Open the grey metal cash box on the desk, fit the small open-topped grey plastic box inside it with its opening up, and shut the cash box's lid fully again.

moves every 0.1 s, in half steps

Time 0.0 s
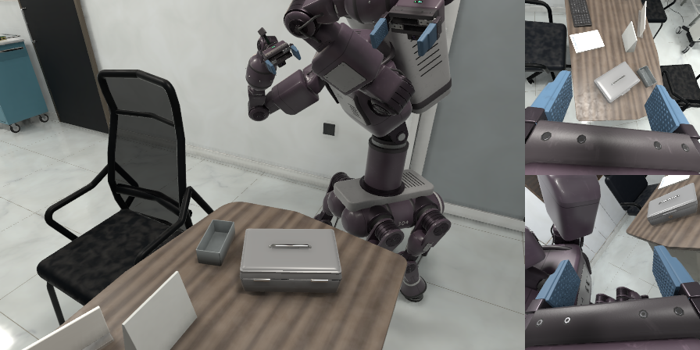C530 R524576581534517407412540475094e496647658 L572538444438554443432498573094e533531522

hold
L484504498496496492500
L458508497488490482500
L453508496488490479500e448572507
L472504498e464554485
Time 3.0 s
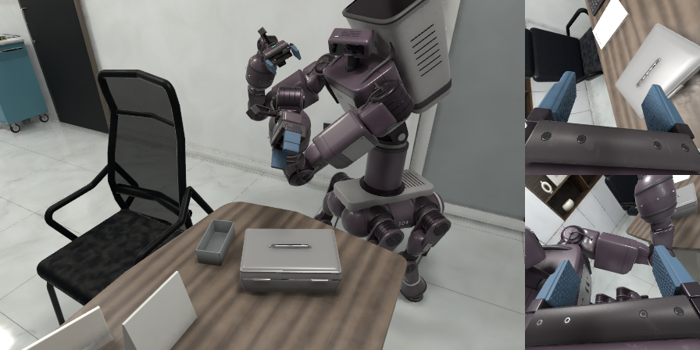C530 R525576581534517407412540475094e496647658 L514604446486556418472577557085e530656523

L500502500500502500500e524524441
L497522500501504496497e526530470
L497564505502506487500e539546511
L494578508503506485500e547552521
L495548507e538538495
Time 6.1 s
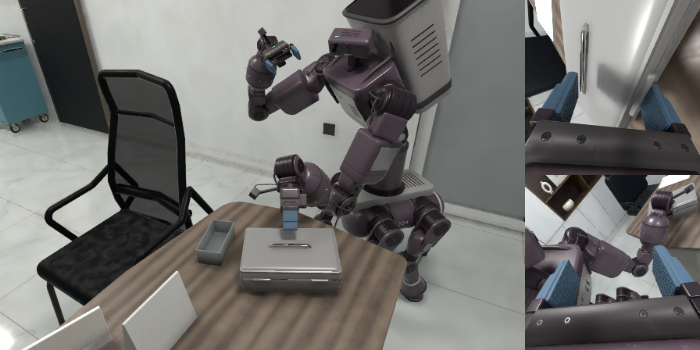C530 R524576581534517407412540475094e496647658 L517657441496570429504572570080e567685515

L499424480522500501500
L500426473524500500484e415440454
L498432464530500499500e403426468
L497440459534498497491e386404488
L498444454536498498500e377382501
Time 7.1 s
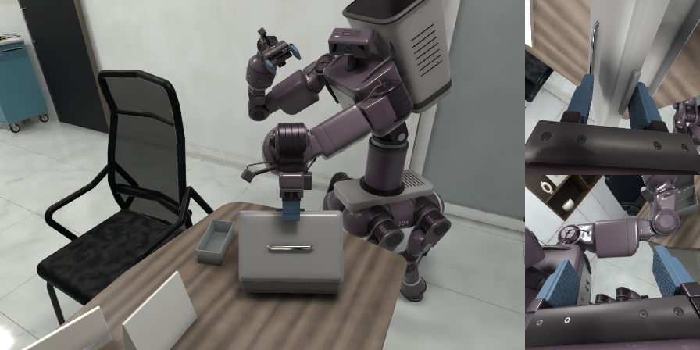C530 R524576581534517407412540475094e496647658 L516628420499598479505521598046e521632500

L497482439530500499500e486402436
L497488446526500499500e497420442
L499492450520498499500e505430447
L499496450514498500503e510436451
L498504447503500500500e511450464
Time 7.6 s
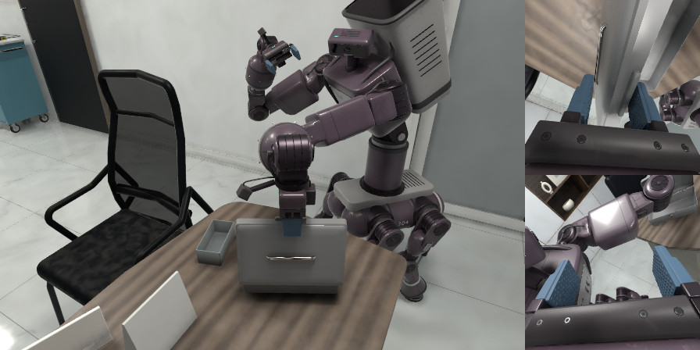C530 R524576581534517407412540475094e496647658 L515625405500600502505498600046e520611485

L498512447493500500519e509466474
L496512450487500501500e506472482
L498502454487500501500e504468483
L499470467e504444488
L499444480e505436486
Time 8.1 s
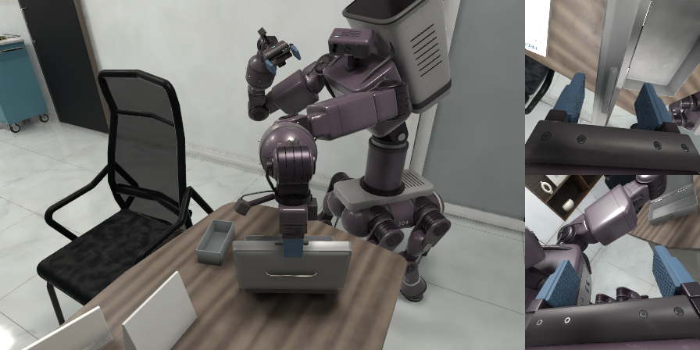C530 R524576581534517407412540475094e496647658 L514625393500600495505505600065e522600479

L499452492
hold
L498502499
hold
hold
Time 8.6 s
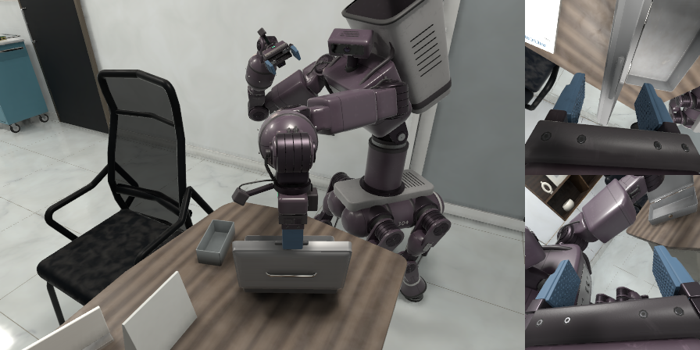C530 R524576581534517407412540475094e496647658 L514619392500600495505505600065e522595478

hold
L488490504498486503505
L474478509497472508510
L467472518496464509500
L465480525494464508506
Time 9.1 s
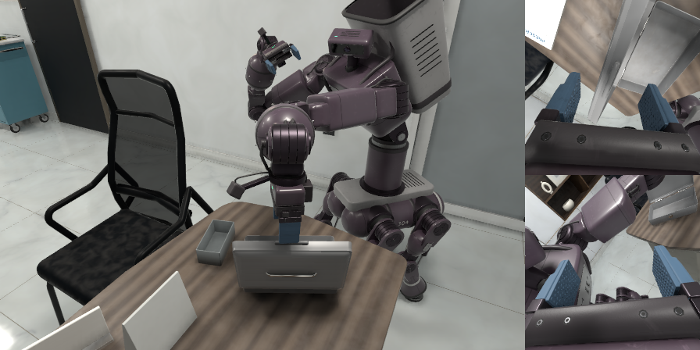C530 R524576581534517407412540475094e496647658 L510615394496600493488507599075e521592480

L460490533494464508500
L454496541496464509505
L452500550496464509500
L451508556494464508505
L447518561494464508500
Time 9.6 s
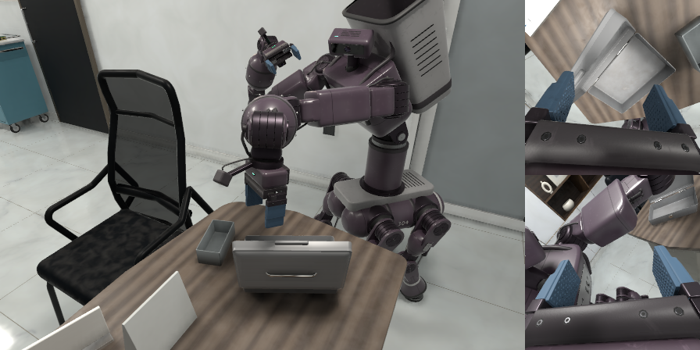C530 R525576581534517407412540475094e496647658 L498614405492599486456509589089e515593494

L446524562494464508504
L447530568496464509500
L451532566497468508500
L468524541498480503500e494532540
L488510514499492502500e501534508
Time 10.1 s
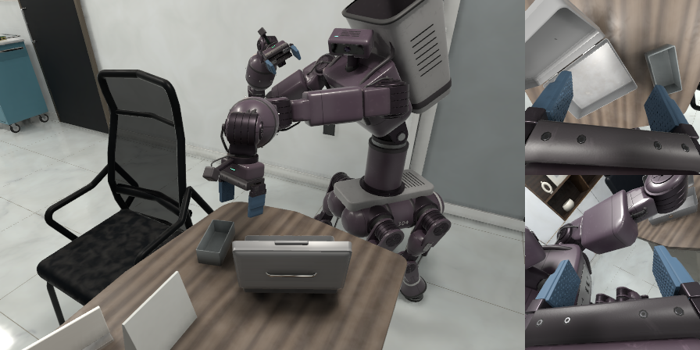C530 R524576581534517407412540475094e496647658 L486621421491597479432509573093e511600511

Le504534491
L490510517499494502500
L468532546497480505500e498542540
L451550568497468508500e503564558
L451560573496464509500e510580559
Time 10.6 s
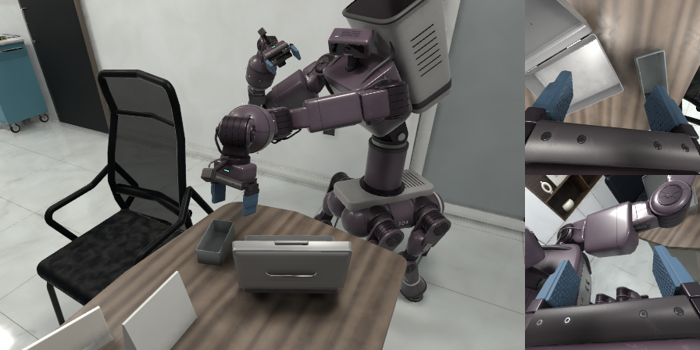C530 R524576581534517407412540475094e496647658 L480627429490597476422507562093e511611517

L453566570496466509500e516584553
L456572569494466508500e521584547
L459578564497466508500e528588537
L464582561496468509500e535590527
L470578552497470508500e537584517
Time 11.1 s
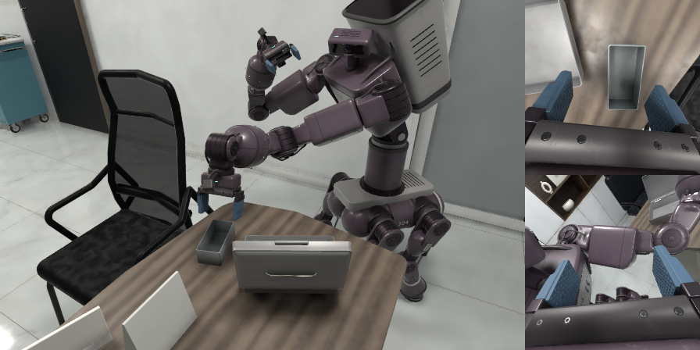C530 R524576581534517407412540475094e496647658 L469646447491595469406503535093e518634529

L477568543498476506500e534570507
L486548527499484504500e526548501
L494524513499492502500
hold
hold
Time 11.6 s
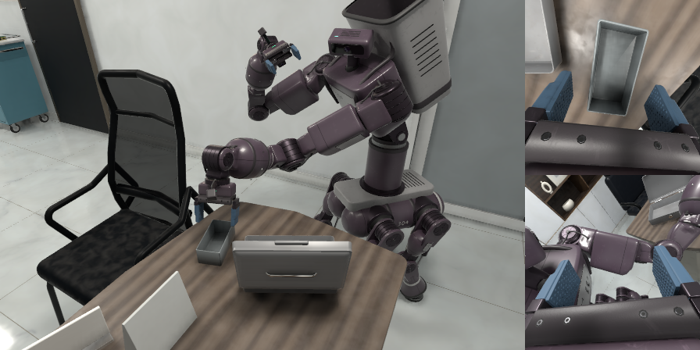C530 R524576581534517407412540475094e496647658 L466656454493594467403500522093e523644530

hold
hold
L497522498
L493546495
L493558493
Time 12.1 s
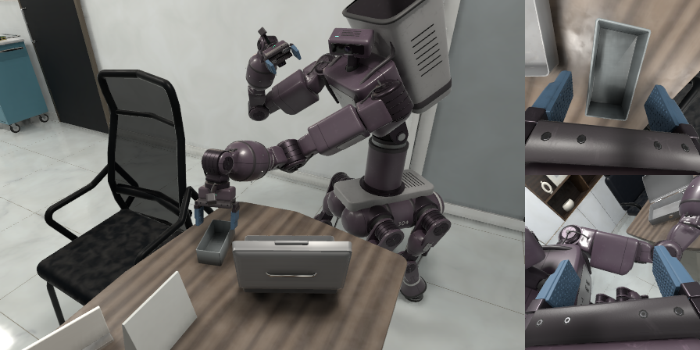C530 R524576581534517407412540475094e496647658 L465661453493594467403500523093e524646529

L494550491
L499544492
L499544494499500502460
L497540493499500502460
L498532496500500500460
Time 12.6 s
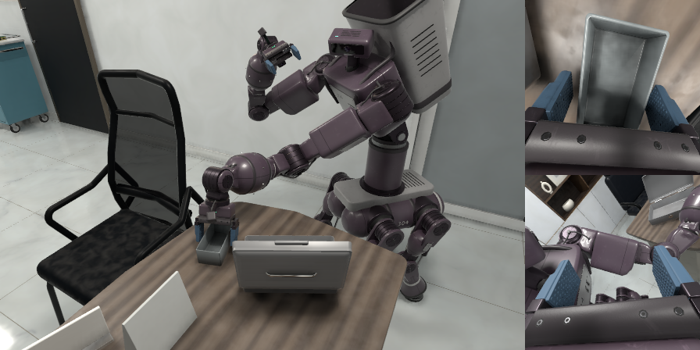C530 R524576581534517407412540475094e496647658 L464674451492594466403500522093e526650528

L500514497
L500504500500500500460
L500500500500500500460
L500500500500500500490
L500500500500502500490
L500500500500502500490
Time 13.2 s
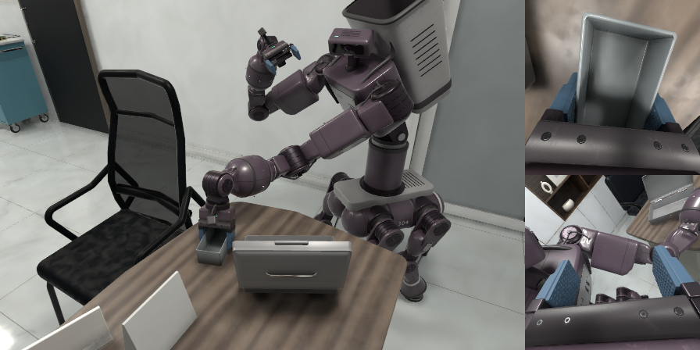C530 R524576581534517407412540475094e496647658 L464675451492594466403500523070e526650527

hold
hold
hold
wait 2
L500480500
L501458498500502500500
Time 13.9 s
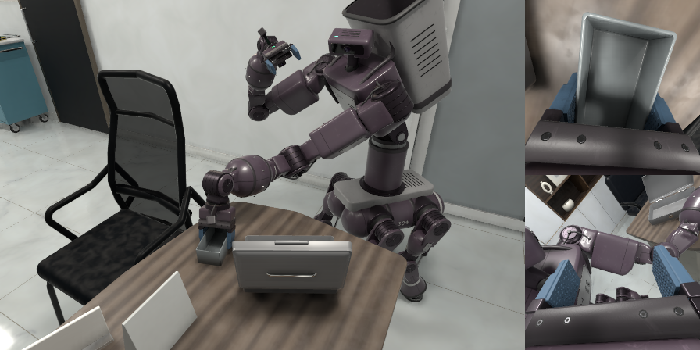C530 R524576581534517407412540475094e496648658 L464674451492594467403500523070e526650528

L508440496500514500500
L519438491500528500500
L529442486500536500500
L536446484500538500500
L544450480500538500500
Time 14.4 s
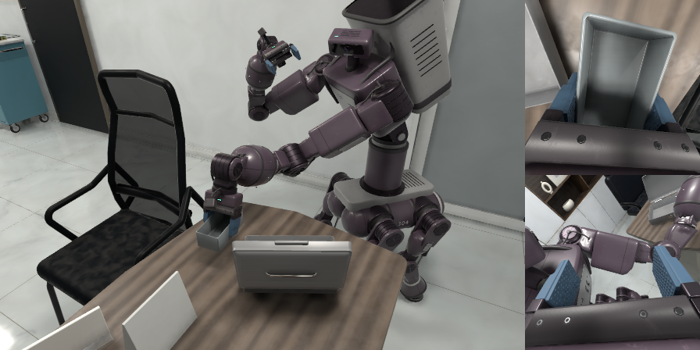C530 R524576581534517407412540475094e496647658 L470659448484594469411500546070e525648527

L549454476500538500500
L556462473500538500500e493488490
L560468471500538500500e483474500
L561472472500538500500e480466501
L565478470500536497500e483466493
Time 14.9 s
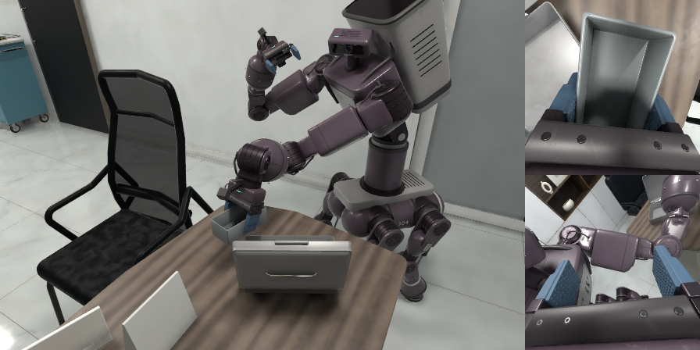C530 R524576581534517407412540475094e496647658 L484649441474594477433499574070e523644525

L565484470500536497500e482466487
L564488472500538500500e483466483
L564496472500538500500e483468478
L561500472498538499500e484466474
L560508474500538497500e486466471
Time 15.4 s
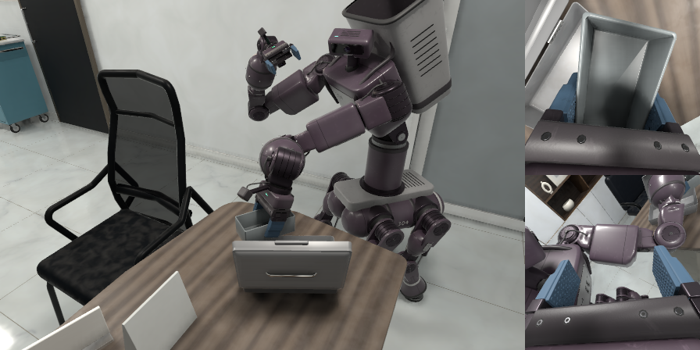C530 R524576581534517407412540475094e496647658 L501647433468594487461500592070e518636520

L555512478501538498500e489466470
L549518479500538500500e490468469
L542524483500538500500e492470470
L534532487500538500500e494472474
L527534490500536497500e495474477
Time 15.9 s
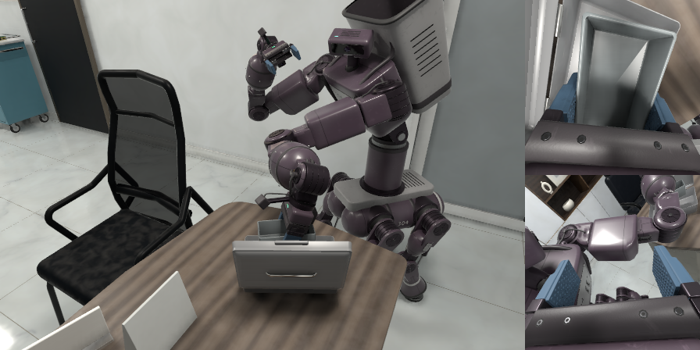C530 R524576581534517407412540475094e496647658 L513653428465594499496500600070e516628512

L516522494498522499500e496484488
L506508499500508500500
hold
hold
L502520497e499494502
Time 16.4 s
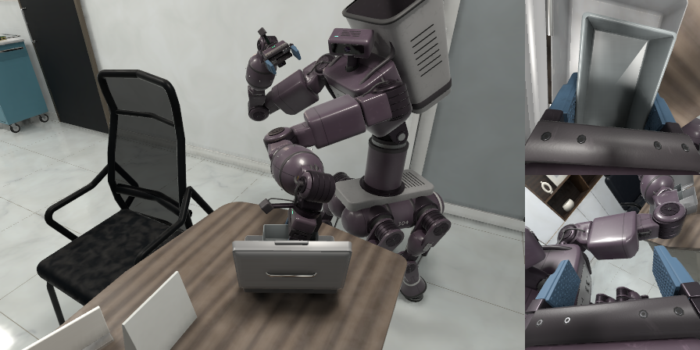C530 R524576581534517407412540475094e496647658 L515656427466594502506500600070e516626511

L505542496e497492500
L505554496e500504503
L503554500498500499500e505520503
L502552501
L502548501
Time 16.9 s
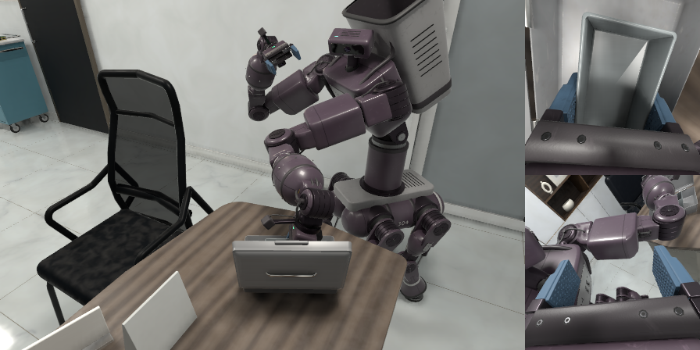C530 R524576581534517407412540475094e496647658 L516669427466594502506500600070e516628511

L501538498
L501528498500498500518
L500516500
L500506500500500500500
L500506500
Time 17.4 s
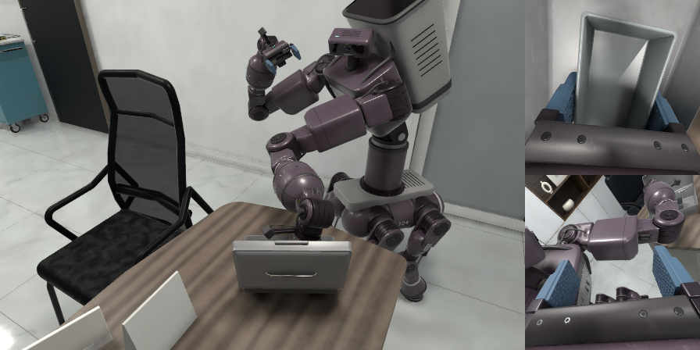C530 R524576581534517407412540475094e496647658 L516675427466594502505500600082e518631511

hold
hold
hold
hold
L500462500
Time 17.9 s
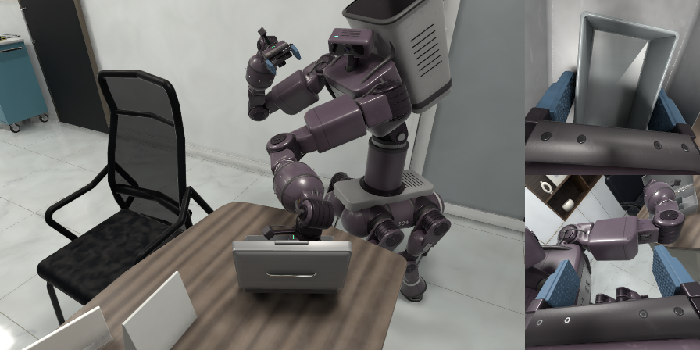C530 R524576581534517407412540475094e496647658 L516675427466594502505500600088e517631511

L503422500500500500496
L516396499498500496500e479432495
L531396498496500492491e477414494
L534392490494498491500e478400489
L534390483493498490492e484400484
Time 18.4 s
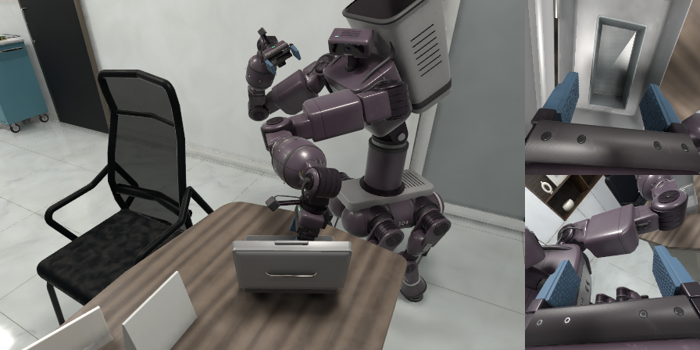C530 R524576581534517407412540475094e496647658 L521651426470595498505503600079e513614510

L529390476491500489500e492410480
L523392467492500487493e497406476
L517396458492498487500e502418470
L511398446489498487494e509440463
L500410434489498485500
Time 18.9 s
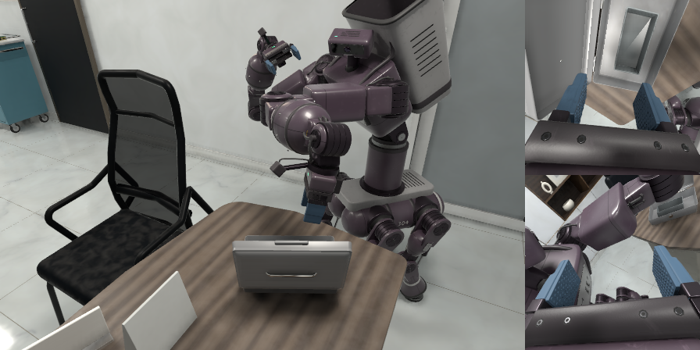C530 R524576581534517407412540475094e496648658 L527622416480597490504511599060e512592503

L487424422487498484500
L468464414486498482500
L451502414484498481500
L447538430487498484500
L452552454491498489500
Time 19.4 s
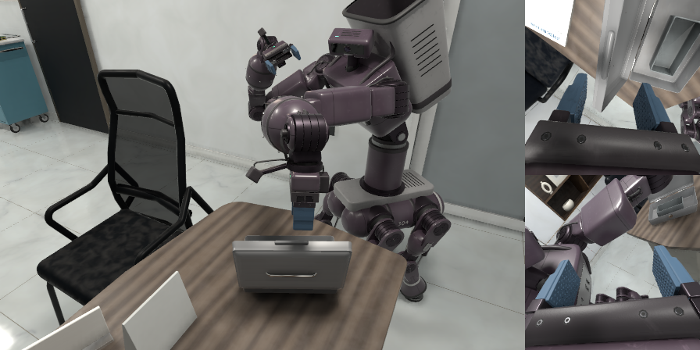C530 R524576581534517407412540475094e496648658 L518616396497598479505522597060e517593489

L470538476493500495500
L487516494
hold
hold
hold
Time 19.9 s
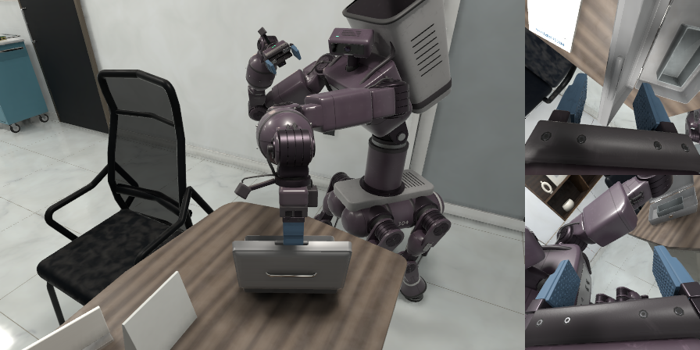C530 R524576581534517407412540475094e496647658 L514620393499597476505524597060e517597488

hold
L500502500
hold
L498502499
hold
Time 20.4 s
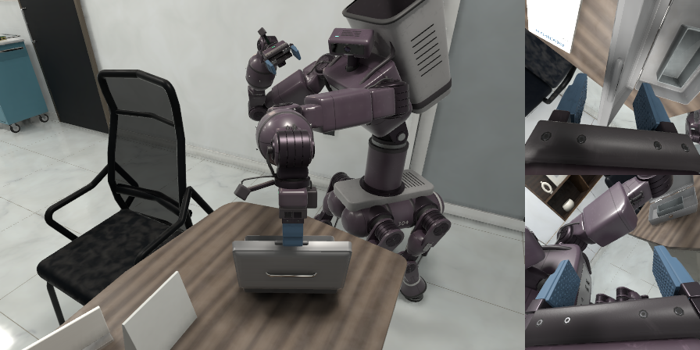C530 R524576581534517407412540475094e496647658 L514621393499597476506524597060e517597488

hold
hold
Le502514497
Le505538489
Le510556483
L501500498e515562479
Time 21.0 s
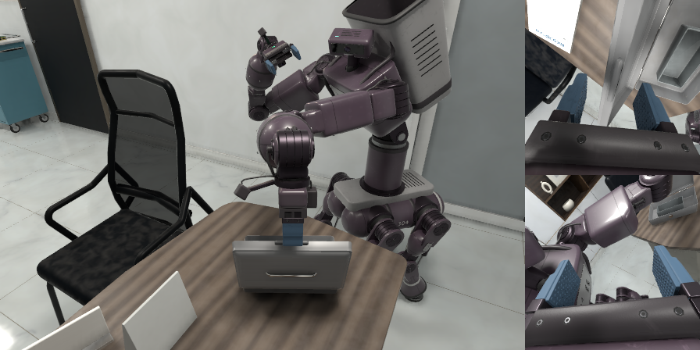C530 R524576581534517407412540475094e496648658 L514621393499597476506524597060e518604486

Le519558477
Le523556475
L500500500e527554472
Le527550472
hold
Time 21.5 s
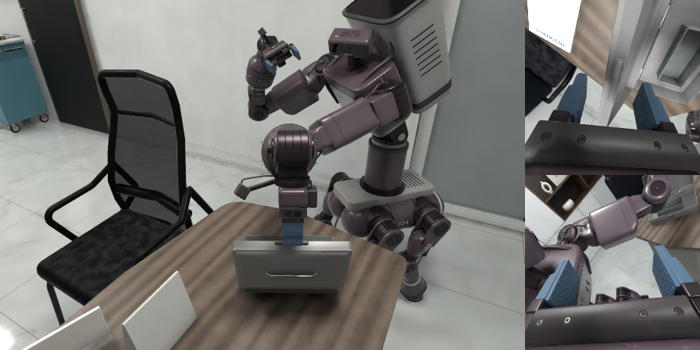C530 R524576581534517407412540475094e496647658 L514621393499597476505524597060e524618479

Le509514491
hold
hold
hold
hold
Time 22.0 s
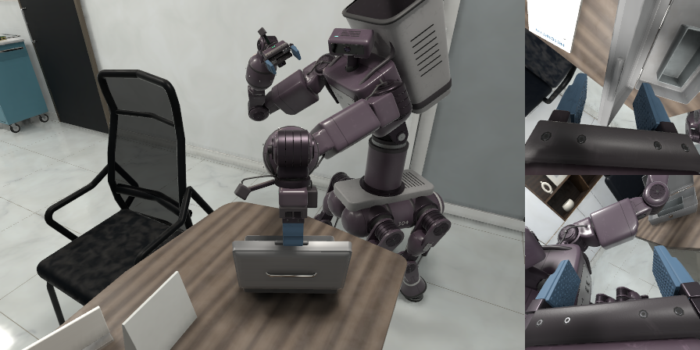C530 R524576581534517407412540475094e496647658 L514621393499597476505524597060e525620478

Le487478515
Le473454528
Le470438532
Le472436532
L500502500e476432530
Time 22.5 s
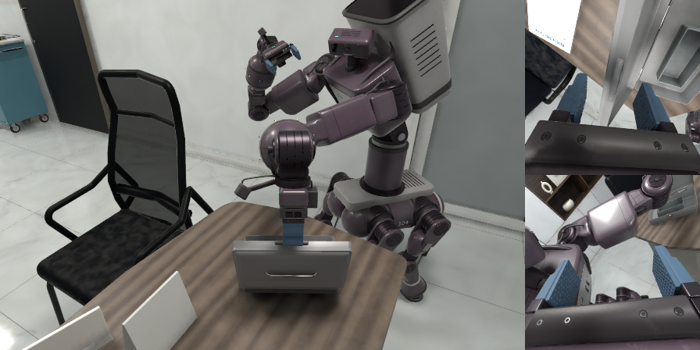C530 R524576581534517407412540475094e496647658 L514621393498597476505524597060e520608484

Le481428526
L499500502e487424522
Le492424519
Le497424515
Le502422511
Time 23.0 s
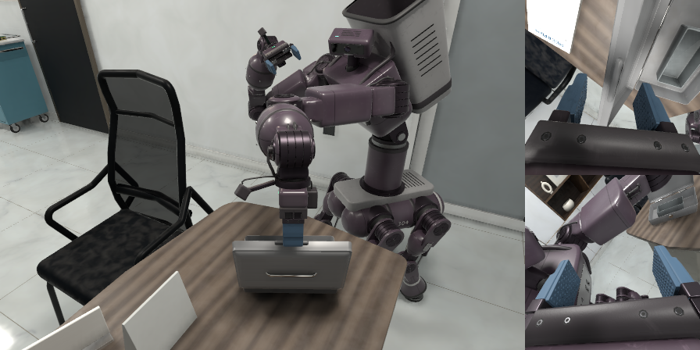C530 R524576581534517407412540475094e496647658 L514621393498597476506524597060e517589489

Le507422507
Le512422504
L500500500e517424500
Le521428495
L499500502501498498500e526430491
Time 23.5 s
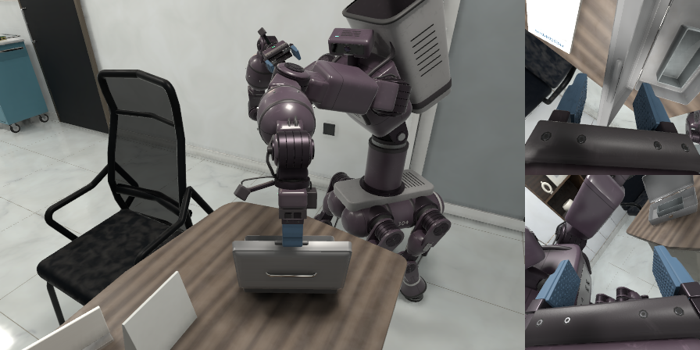C530 R524576581534517407412540475094e496647658 L514621393498597476506525597060e521569490

Le530432489
L500500500500500500500e532438486
L500504500e533446484
L501522496e521476481
L500542490
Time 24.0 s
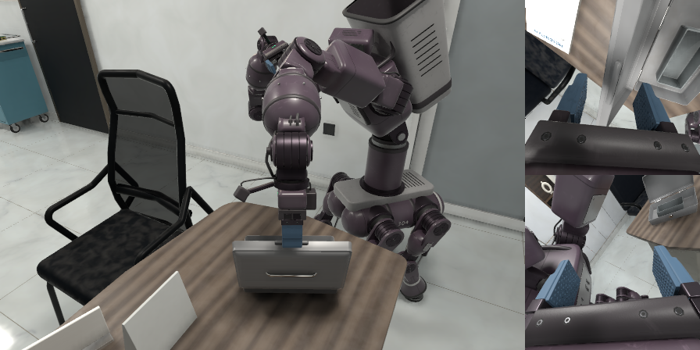C530 R525576581534517407412540475094e496647658 L514622392498597476505525597060e528555486

L498558489
L496554495
L502528518496500502500
L503506541492500501500
L501492554487502501500
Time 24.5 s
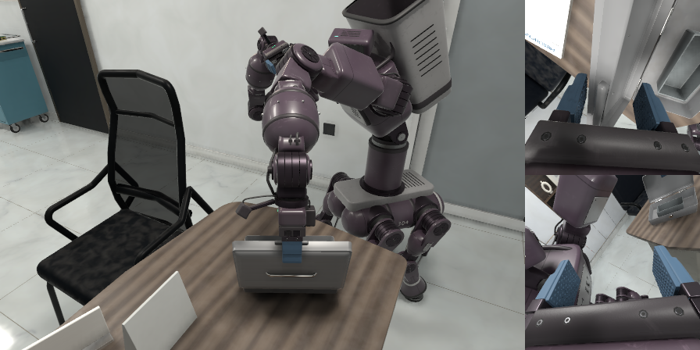C530 R525576581534517407412540475094e496647658 L514632395498596473505527596061e526558488

L502490556483500500500
L502492556483500500500
L504492557483500500500
L504496557483500500500
L502500556483500500500
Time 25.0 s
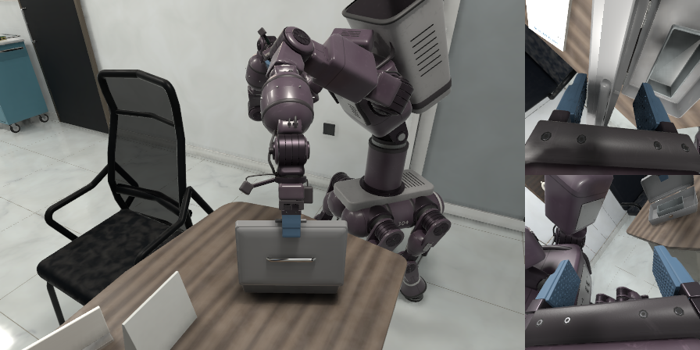C530 R524576581534517407412540475094e496647658 L515630409497591458505542590060e523551506

L502504556483500500500
L502506556483500500500
L503512558480500501500
L504518560480500501500
L502518548484500501500
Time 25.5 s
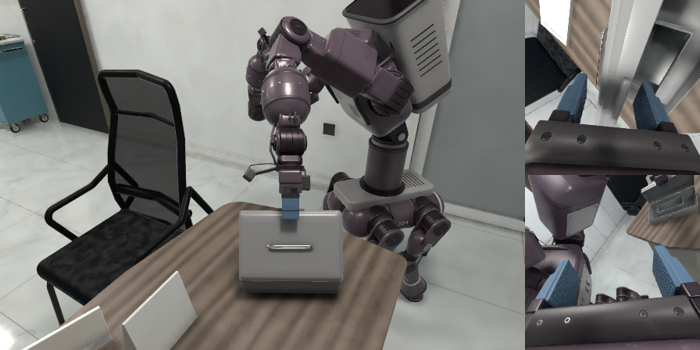C530 R524576581534517407412540475094e496647658 L516633424496582443505557582060e523546522

L502516531490500500500
L502512521493500500500
L501514523493500500500e508486503
L501512523493500500500e501498513
L505520523491498499500e478538545
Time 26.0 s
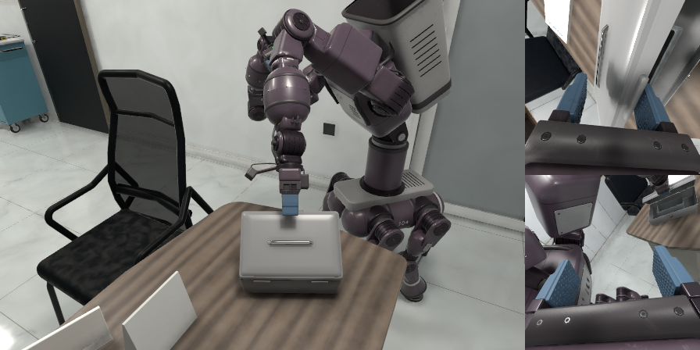C530 R524576581534517407412540475094e495647658 L516637431496577436505564577061e525543524

L505528528490498500500e455590588
L503532527490500500500e458598583
L500520514
L499502502
hold
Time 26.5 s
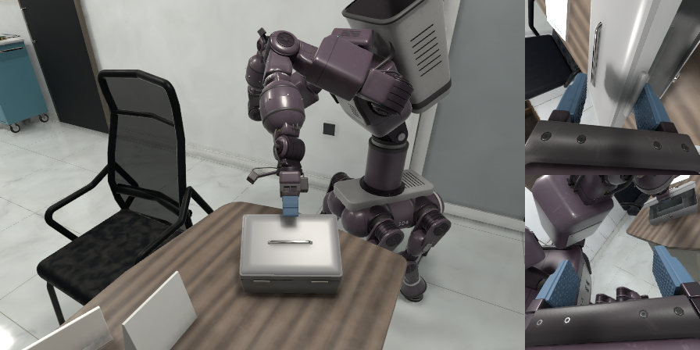C530 R524576581534517407412540475094e496647658 L516641436496573432504569573061e518558538

hold
L498524506510500500513e496504488
L500542510517500500520e493508478
L502556511520500499500e488524479
L501558508520500499500e484538484
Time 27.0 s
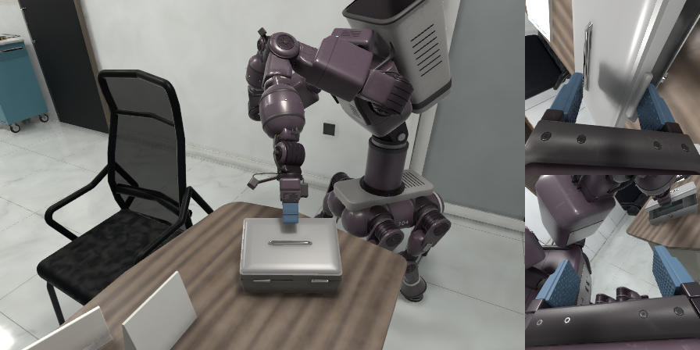C530 R524576581534517407412540475094e496647658 L516649438496579439505561579076e517560535

L501556508514500500500e484542491
L501548506507500500500e487534494
L501542506e492524487
L501532506503500500500
L502514518e502496501
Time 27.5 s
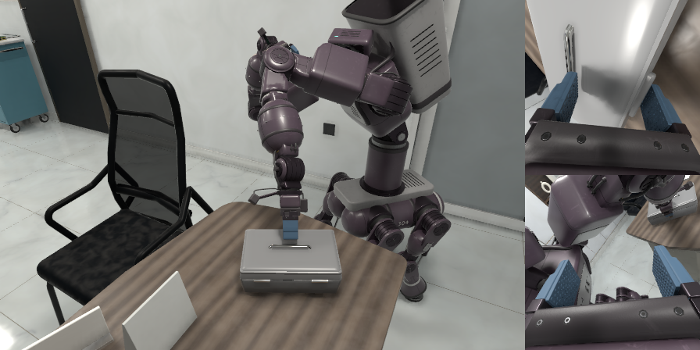C530 R524576581534517407412540475094e496647658 L517661440497584445505555583081e514568532

L503496534503500500505
L499462539506500499500e516460533
L500430532510500500511e523442536
L499406522517500500500e530430526
L501398516523500499513e532432520
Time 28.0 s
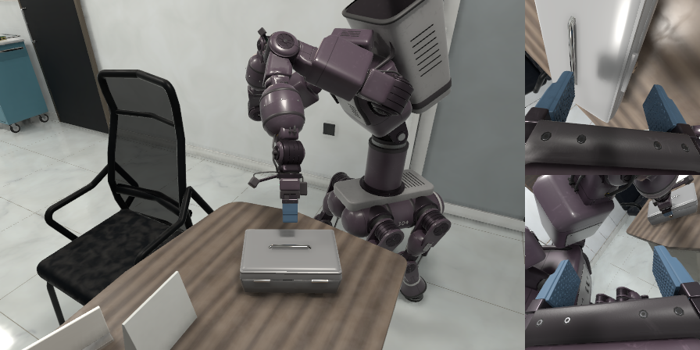C530 R524576581534517407412540475094e496647658 L517649448497587452505548587092e518557539

L500400510523500499500e531440515
L500416507520500499500e526452509
L500448503513500499500e514476505
Le503494502
hold
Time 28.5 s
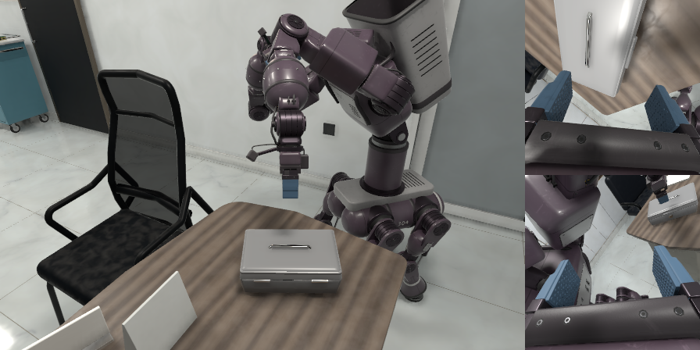C530 R524576581534517407412540475094e496648658 L517632449497593464506536593094e524547541

hold
hold
hold
L500500500
hold
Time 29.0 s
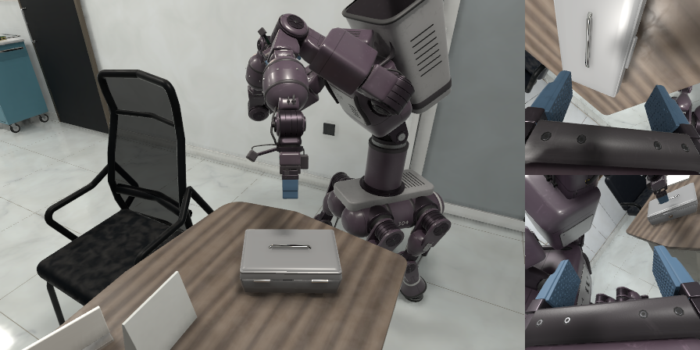C530 R524576581534517407412540475094e496647658 L517632449498593464506536593094e524547541

hold
hold
hold
L500500500
hold
hold
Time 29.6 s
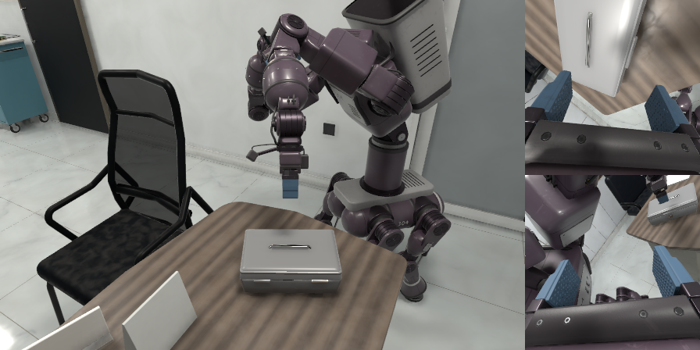C530 R524576581534517407412540475094e496647658 L517632449497593464506536593094e524547541

hold
hold
hold
hold
hold
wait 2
